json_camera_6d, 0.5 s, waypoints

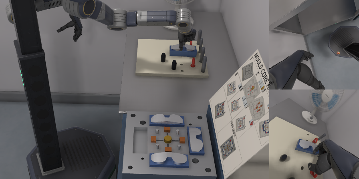R 241 -221 1861, 0 79 61, 36 -57 74, 22, tips 16 21 124, 15 72 125, 6 44 74, -10 40 66, -22 39 60. L -367 -298 2032, -68 65 34, -64 -30 -70, 96, tips 15 12 123, 21 -106 124, 4 -106 125, -13 -107 122, -28 -104 102. Base. Camera 1087, 1 -79 -62
{"right": {"position": [0.241, -0.221, 1.861], "rotation": [-0.932, -0.223, 0.286, 0.363, -0.566, 0.740], "gripper": 0.022, "thumb": [0.016, 0.021, 0.124], "index": [0.015, 0.072, 0.125], "middle": [0.006, 0.044, 0.074], "ring": [-0.010, 0.040, 0.066], "little": [-0.022, 0.039, 0.060]}, "left": {"position": [-0.367, -0.298, 2.032], "rotation": [0.357, 0.699, -0.620, -0.645, -0.296, -0.704], "gripper": 0.096, "thumb": [0.015, 0.012, 0.123], "index": [0.021, -0.106, 0.124], "middle": [0.004, -0.106, 0.125], "ring": [-0.013, -0.107, 0.122], "little": [-0.028, -0.104, 0.102]}, "base": [0.000, 0.000, 0.000]}

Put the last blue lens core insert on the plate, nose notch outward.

{"right": {"position": [0.255, -0.254, 1.938], "rotation": [-0.998, -0.050, 0.035, 0.058, -0.612, 0.788], "gripper": 0.022, "thumb": [0.015, 0.021, 0.124], "index": [0.015, 0.072, 0.126], "middle": [0.006, 0.044, 0.074], "ring": [-0.010, 0.040, 0.066], "little": [-0.021, 0.039, 0.060]}, "left": {"position": [-0.367, -0.299, 2.032], "rotation": [0.357, 0.699, -0.620, -0.645, -0.296, -0.705], "gripper": 0.096, "thumb": [0.015, 0.012, 0.123], "index": [0.021, -0.106, 0.124], "middle": [0.004, -0.106, 0.125], "ring": [-0.013, -0.107, 0.122], "little": [-0.028, -0.104, 0.102]}, "base": [0.000, 0.000, 0.000]}
